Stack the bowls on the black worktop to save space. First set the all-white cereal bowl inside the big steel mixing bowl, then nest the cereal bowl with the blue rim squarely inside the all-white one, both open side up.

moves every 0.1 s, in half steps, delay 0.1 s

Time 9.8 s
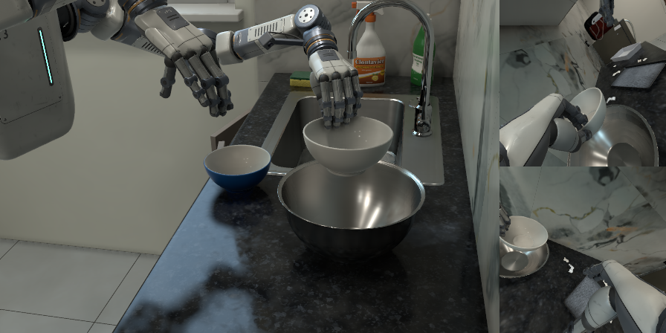C528 R479579462500600500582500443096t515488623i521606624m504606625r487607622l472604602e414539423 L535613505506592461484540590000t516461624i522446626m505448626r487446622l472443609e472594569

hold
hold
hold
L504514495
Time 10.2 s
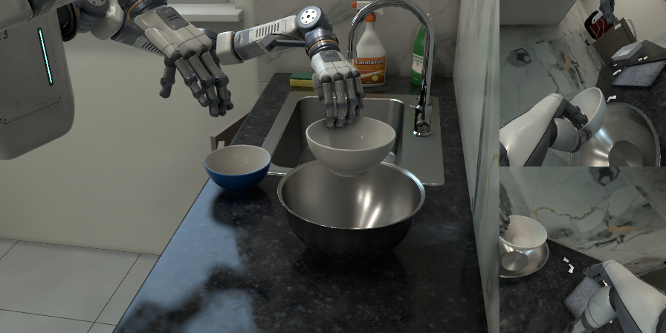C528 R479579462500600500582500443096t515488623i521606624m504606625r487607622l472604602e414539423 L535613505507592461484540590000t516461624i522446626m505448626r487446622l472443609e472594569

L507534492502500501500
L509556488508500501500
L509568488513500500500t502467483r501507497
L507570492515498501500
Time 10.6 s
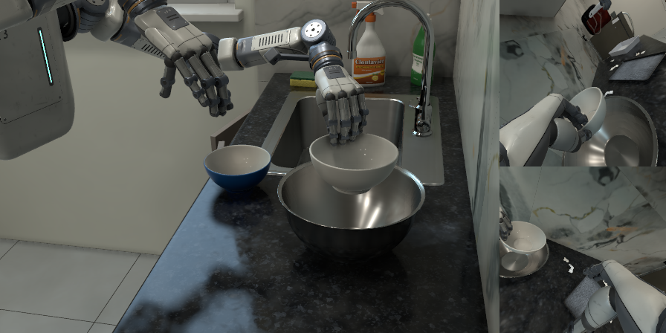C528 R479579462500600500582500443096t515488623i521606624m504606625r487607622l472604602e414539423 L537625503506594467484534593000t516461624i522446626m505448626r487446622l472443609e472596564

L505568493512498502500
L501564496512500502500
L501558498512500502500
L500550500510500502500
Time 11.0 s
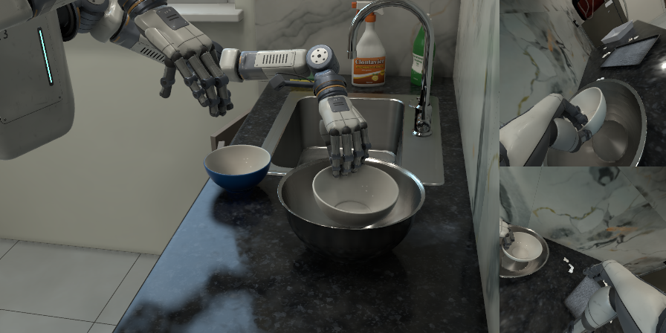C528 R479579462500600500582500443096t515488623i521606624m504606625r487607622l472604602e414539423 L538639503504597477482523596000t516461624i522446626m505448626r487446622l472443609e473598560

L499546502508500501500
L499540504504500500500
L500536506503500499500
L497530507
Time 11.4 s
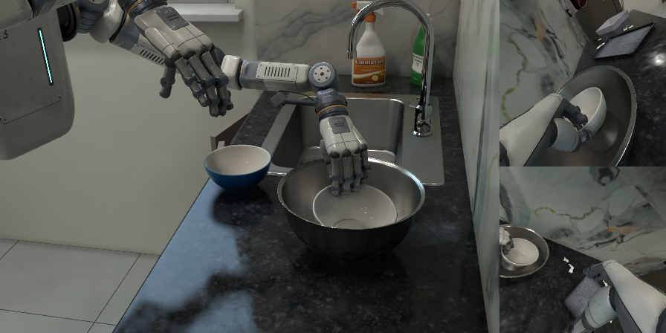C528 R479579462500600500582500443096t515488623i521606624m504606625r487607622l472604602e414539423 L537649504503598482482518597000t516461624i522446626m505448626r487446622l472443609e473599557

L497522507500500500500
L497518507
L498514506
hold
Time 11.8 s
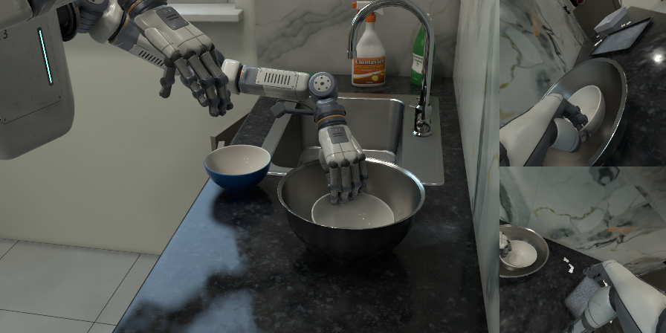C528 R478579462500600500582500443096t515488623i521606624m504606625r487607622l472604602e414539423 L537654505503598482483518597000t516461624i522447625m505448625r487447622l472443609e472600556

hold
hold
L500500500
L500502500t500483493i498510496m500504498r501503499
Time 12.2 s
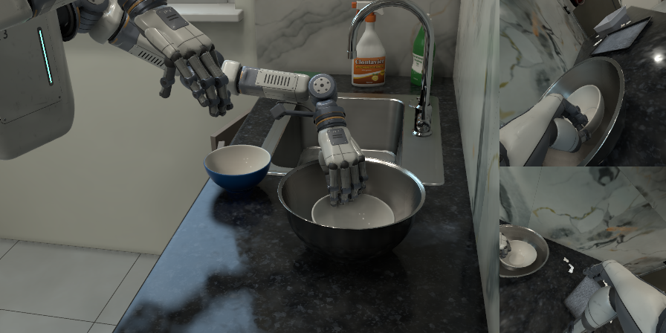C528 R478579462500600500582500443096t515488623i521606624m504606625r487607622l472604602e414539423 L537654505503598482482518597000t516461624i522447625m505449625r487447621l472443609e472600556

Lt500499500i500501500m500500501r500499500
Lt500502500i500498500m500498500r500497500l500498500
L500498500t500504500i501496500m500496500r500496500l500495500
L500498500502500501500t499507499i500490500m500488500r500492500l500492500
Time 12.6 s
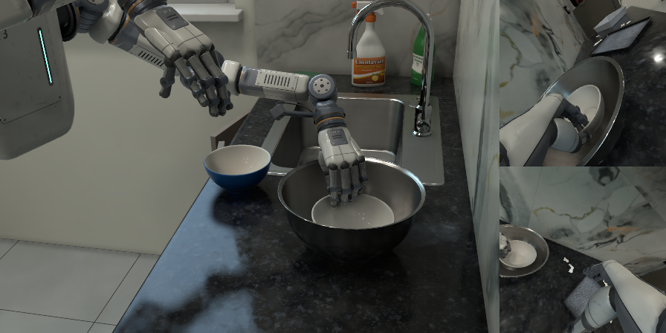C528 R478579462500600500582500443096t515488623i521606624m504606625r487607622l472604602e414539423 L537654505503598482482518597004t517465625i522445625m505447625r488445621l472441609e472600556

Lt499506499i500492500m500491500r500492500l500495500
Lt499505499i499495500m499494500
L500490500t499510500i499491500m499491500r500490500l500491500
L500474500t499514499i499489500m499488500r500488500l500488501
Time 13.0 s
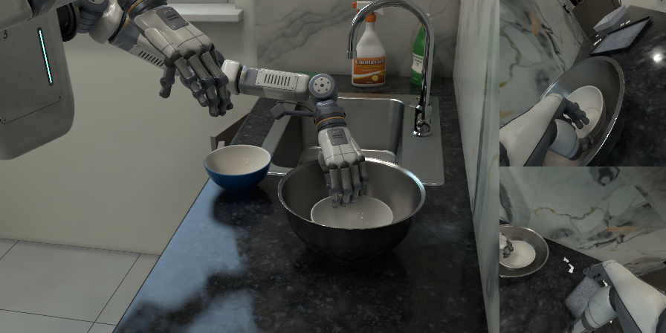C528 R479579462500600500582500443096t515488623i521606624m504606625r487607622l472604602e414539423 L537653505503598483482517597022t515474624i521436626m504437625r488436621l472434609e472600556

L499452504t499514499
L495428507t500504500r500494500
L486420520498502499500t500498501i500498500e496480550
L469426544498506499500
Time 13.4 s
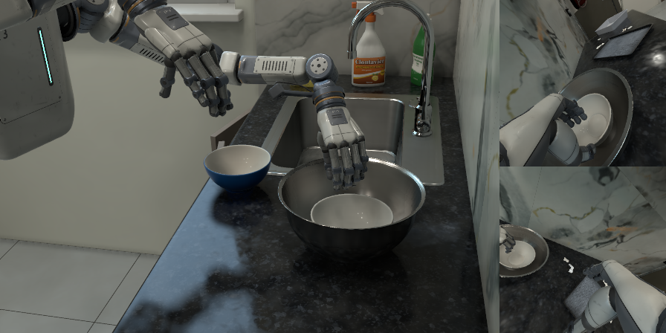C528 R479579462500600500582500443096t515488623i521606624m504606625r487607622l472604602e414539423 L536639507503598483483518597042t515484624i521426626m504426625r488426621l472424610e472597564

L455444564497508501500t500497501
L445460578497508501500t500498500
L444476581497508501500
L441486583497510501500
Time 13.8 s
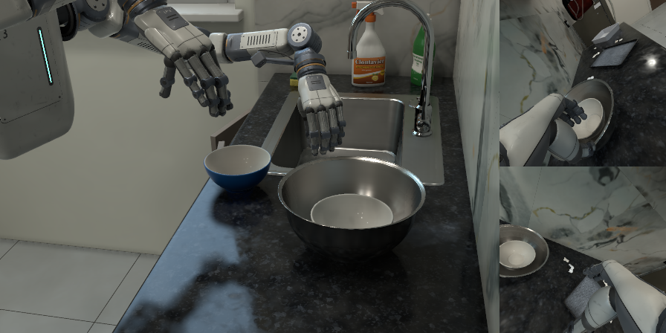C528 R478579462500600500582500443096t515488623i521606624m504606625r487607622l472604602e414539423 L525630523503598481488519597039t515480624i521426626m504426625r488425621l472424610e464593582

L441492583496510500500
L440498586496512500500
L440504584497512501500
L440510584497510501500
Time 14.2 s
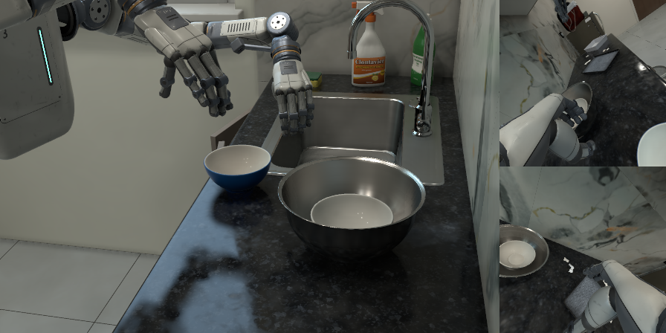C528 R478579462500600500582500443096t515488623i521606624m504606625r487607622l472604602e414539423 L512628542501598478496522597039t515480624i521426626m504426625r488425621l472424610e451592593

L442518585497510501500
L442524585497510501500
L443532583497508501500
L443540583497508501500
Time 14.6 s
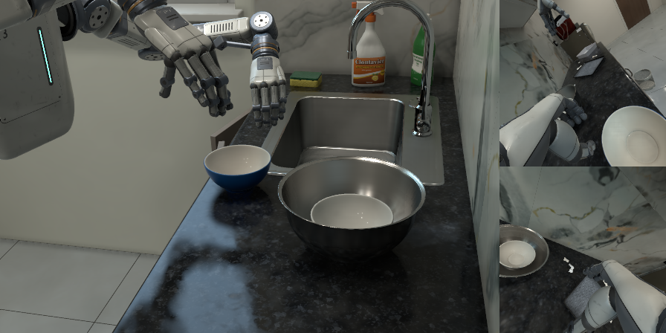C528 R478579462500600500582500443096t515488623i521606624m504606625r487607622l472604602e414539423 L499633560500597476503524597039t515480624i521426626m504426625r488425621l472424610e439595597

L448544577497508501500
L455548564499506502500
L465548549499504502500
L477540534500504500500
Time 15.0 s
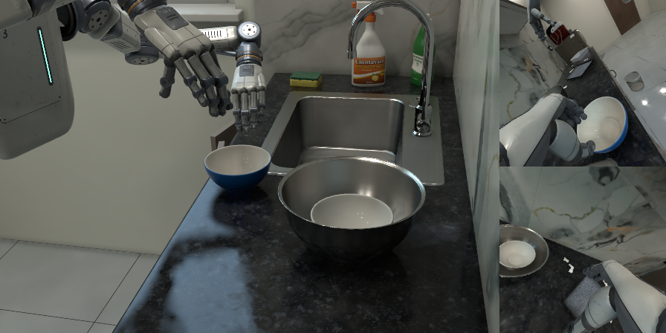C528 R478579462500600500582500443096t515488623i521606624m504606625r487607622l472604602e414539423 L489642574498597474507526596039t515480624i521426626m504426625r488425621l472424610e432597598

L487524518
hold
hold
L500502500
hold
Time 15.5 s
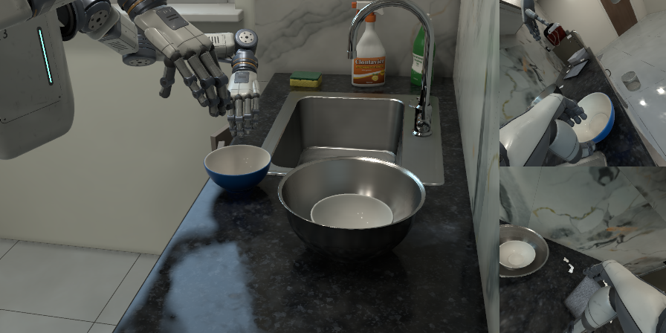C528 R478579462500600500582500443096t515488623i521606624m504606625r487607622l472604602e414539423 L487645576498597474508526596039t515480624i521426626m504426625r488425621l472424610e432598598

L500508500t500495500i500505500m500505500r500505500l500503500
L497518497
L496530494i500506500m500505500r500505500
L496538492t500497499i500503499m500501499l500504500
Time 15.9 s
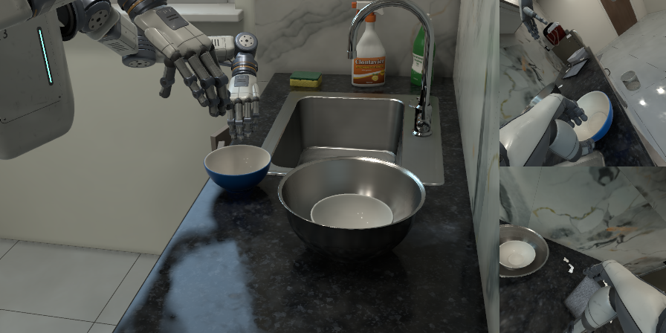C528 R478579462500600500582500443096t515488623i521606624m504606625r487607622l472604602e414539423 L486649575498597474508526596030t515476624i521431626m504431625r488430621l472427610e431599597

L497540490t501487497i500507498m500504499
L498534493t500496499i500503499m500502499r500501500e504506495
L500526494t501490498i500506499m500504499
L500520496t499506502i500496502m500499501
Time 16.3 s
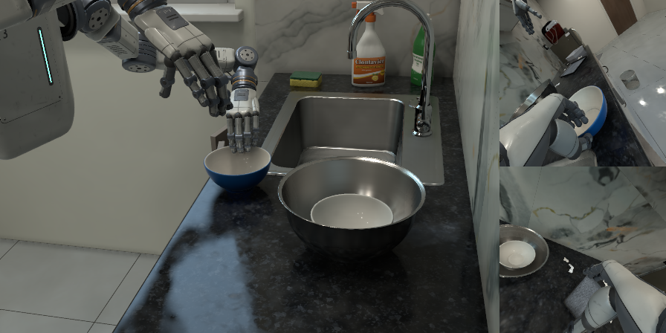C528 R478579462500600500582500443096t515488623i521606624m504606625r487607622l472604602e414539423 L486657573498597474508526596018t516468623i521436624m504434624r488432621l472430610e432601595

L499512497i500496501
L498506499t499508502
Lt500505501
Lt500502500
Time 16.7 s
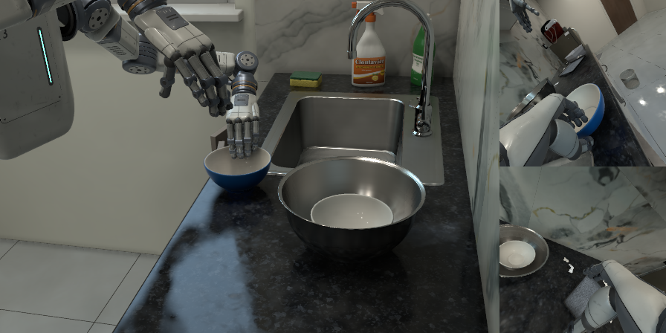C528 R478579462500600500582500443096t515488623i521606624m504606625r487607622l472604602e414539423 L486658573498597474508526596026t515474624i521432625m504432625r488432621l472430610e432601595

hold
Lt500494500i500504500m500505500r500505500l500505499
hold
Li500504500m500506500r500505500l500506500
Li500504500m500506500r500505500l500505500
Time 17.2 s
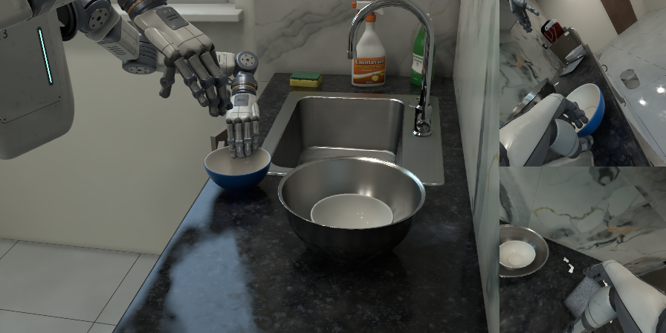C528 R478579462500600500582500443096t515488623i521606624m504606625r487607622l472604602e414539423 L486658573498597474508526596019t515471625i521436625m504437626r488436621l472435609e432602595

Lt500500499i500504501m500506500r500505500l500505500
Li500504500m500506499r500505500l500505500
Li500505500m500506500r500505500l500505500
Li500507500m500505500r500505500l500505500
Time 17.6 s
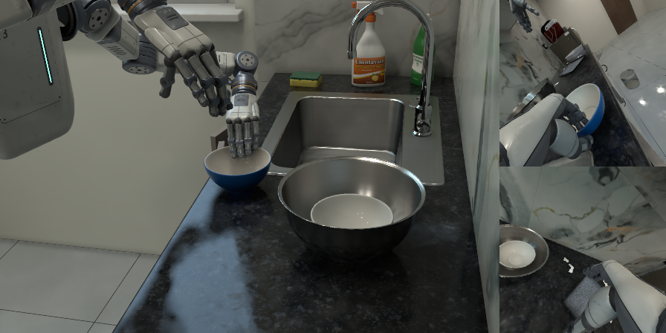C528 R478579462500600500582500443096t515488623i521606624m504606625r487607622l472604602e414539423 L486658573498597474508526596014t515471624i521441626m504444625r488442622l472441609e432602595

Lm500505500r500505500l500505500
Li500506500r500505500l501500500
Lt501493499i500504498m500502499r500506500l500501500
Lt502480494i499509495m500504497l500502499
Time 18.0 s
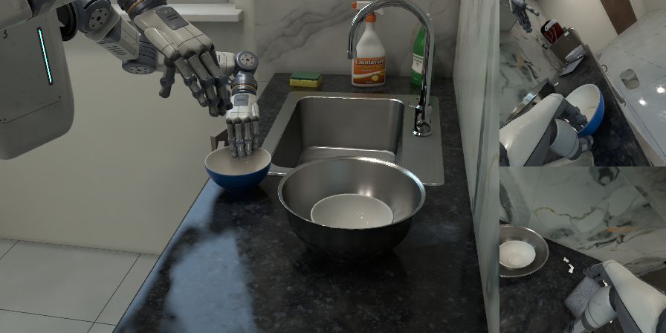C528 R478579462500600500582500443096t515488623i521606624m504606625r487607622l472604602e414539423 L486658573498597474508526596008t515471624i521448626m504449625r487448622l473443609e432602595

Lt503468487i499514492m501507495r501505498
Lt503467486i499515493m501507496r501507497l501503499
L503494499t503472487i499516493m501508496l500501500
L503482499t502479492i499513495m500507498r501505498
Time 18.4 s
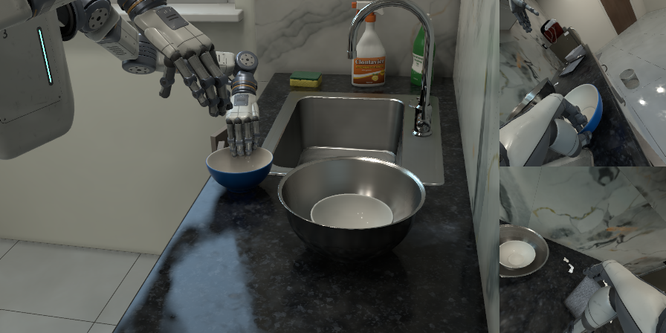C528 R478579462500600500582500443096t515488623i521606624m504606625r487607622l472604602e414539423 L486658573498597474508526596000t516463623i521448625m505450624r487449622l473445609e432601595

L501464498t501480492
L501448496497498501500
L505432491t500480492i497513494m500506496
L510416485496496500500t501476490i496514494l500501500
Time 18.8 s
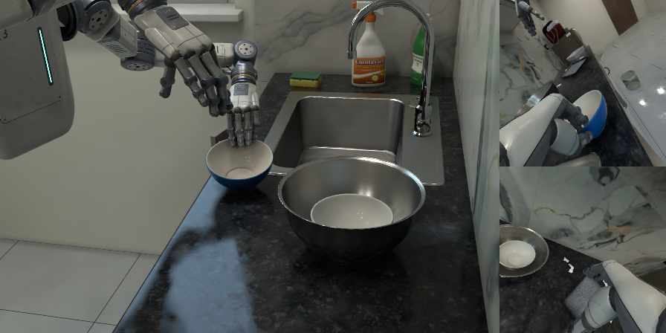C528 R479579462500600500582500443096t515488623i521606624m504606625r487607622l472604602e414539423 L487648572498597474507526596000t517465623i523448625m504450626r488447623l473445609e431599597

L517408477494494500500t502473488i496516492m500508495r501508496
L523408466494494500500t503471486i498518491m501509494e511482511
L531414456494494500500i499519490l500501500e521482508
L539424448494492500500t502470485i495517491e530486500
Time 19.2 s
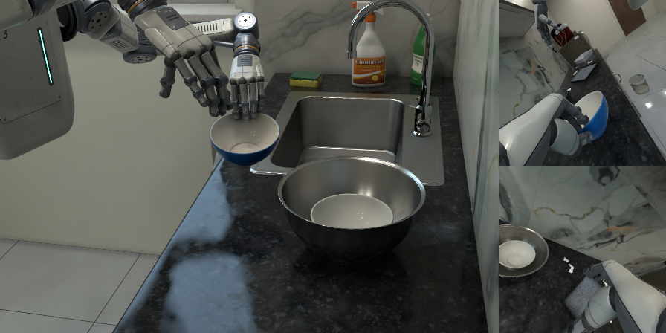C528 R478580462500600500582500443096t515488623i521606624m504606625r487607622l472604602e414539423 L492628565499596472503528596000t517464623i523450624m505451624r487448623l473446609e433595599

L546434440494492500500i497515492e537486497
L549444433492492499500e543486495
L552450430492490499500e548484492
L555458427492490499500e548480490
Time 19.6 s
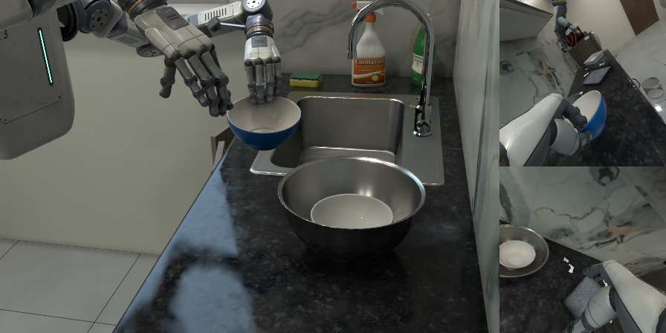C528 R479580462500600500582500443096t515488623i521606624m504606625r487607622l472604602e414539423 L503616551501595468496532595000t517464623i520448625m505451625r487449622l473447609e442591598

L556468425494492500500t502471486i499518491r501505498l500501500
L559476422494492498500
L561484423493490497500
L557490427493490497500
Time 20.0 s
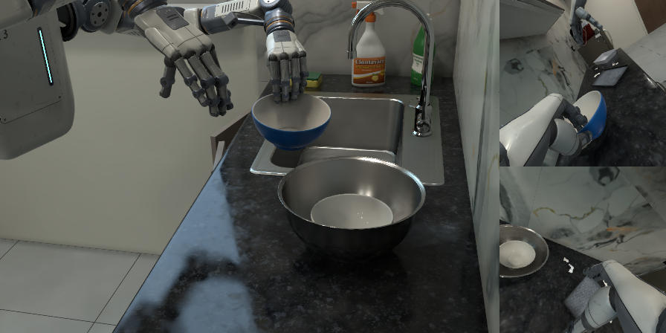C528 R479579462500600500582500443096t515488623i521606624m504606625r487607622l472604602e414539423 L515611533502594465491535593000t517464623i521449625m505450625r488449623l473448609e455585595

L556494431493490497500
L554500435493492497500
L553504439494494498500
L551506438494494498500
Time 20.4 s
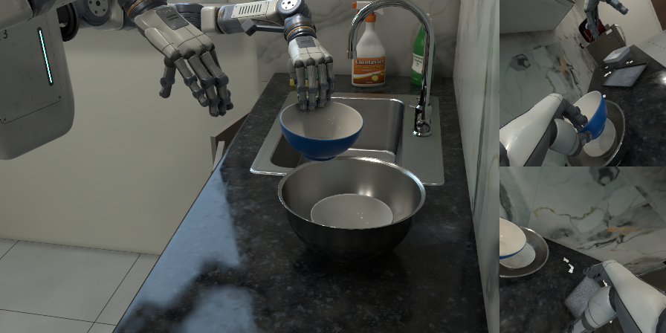C528 R479579462500600500582500443096t515488623i521606624m504606625r487607622l472604602e414539423 L526611520504593462487538592000t517464623i522449625m505450625r488449623l473448609e463583589

L547508438495494496500
L536508449495496496500
L527508463497496497500
L516504480
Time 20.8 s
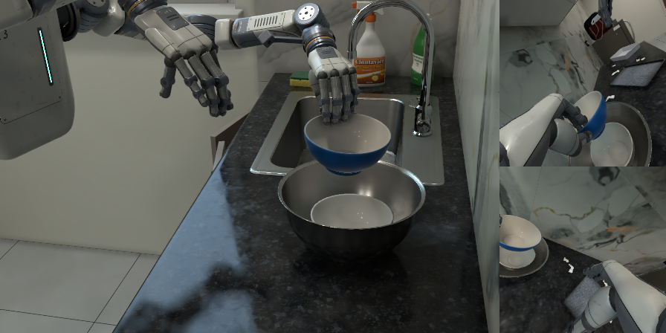C528 R479579462500600500582500443096t515488623i521606624m504606625r487607622l472604602e414539423 L535613507507592461484540590000t517464623i522449625m505450625r488449623l473448609e472588575

hold
L501498498
hold
hold
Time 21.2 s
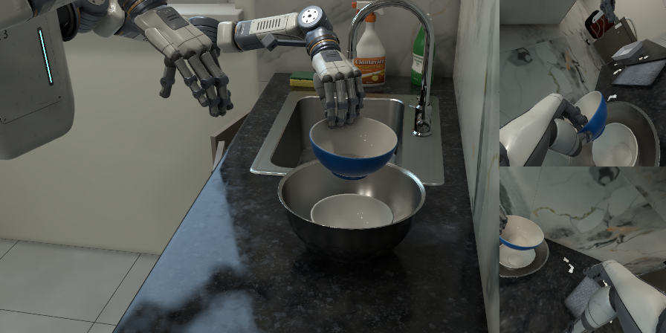C528 R479579462500600500582500443096t515488623i521606624m504606625r487607622l472604602e414539423 L536613506507592461484540590000t517464623i522449625m505450625r488449623l473448609e472589574

L500510500
L503526499
L505544498502500501500
L506558496504500501500
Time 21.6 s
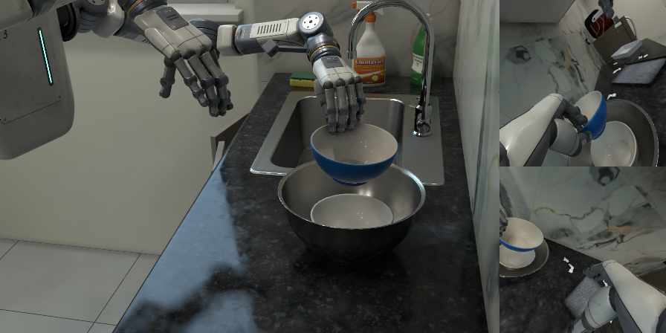C528 R479579462500600500582500443096t515488623i521606624m504606625r487607622l472604602e414539423 L537619506507592462483539591000t517464623i522449625m505450625r488449623l473448609e472591572

L503564497504500500500
L503560499504500500500
L503552499504500500500
L501548498504500500500
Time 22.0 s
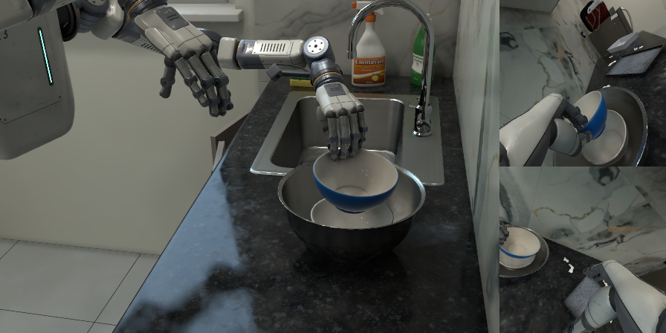C528 R479579462500600500582500443096t515488623i521606624m504606625r487607622l472604602e414539423 L537633506506594466483535592000t517464623i522449625m505450625r488448623l473448609e472594568

L500544500504500500500
L499542502
L499536502502500501500
L499532502
